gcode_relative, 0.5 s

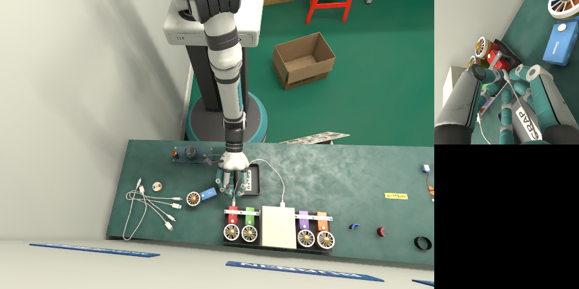R 631 184 867, 85 6 -53, -52 32 -79, 26, tips 0 -21 146, 20 -6 147, 13 17 147, -13 17 146, -20 -7 147. Base. Camera 775 255 1681, -36 -18 -92, -16 98 -13

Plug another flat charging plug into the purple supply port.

G91 G1 X-27.9 Y-24.4 Z74.7 A10.1 B0.8 C-19.9 S26.5
M100 (base) 0.3 0.1 0.0
